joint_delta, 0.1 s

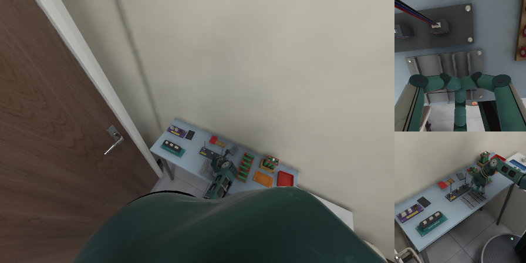R joints 69 5 78 39 -61 107, 276 -331 36, 4 -8 -100, -98 17 -5, 0, tips 0 -7 137, 7 4 138, -7 4 137. Torso joints 809. Base. Head -35 55. Camera 89 -41 913, 47 -33 -82, -57 -82 0

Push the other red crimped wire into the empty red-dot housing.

R491527468476503561500t500503498i496498497m504498497 B500500500
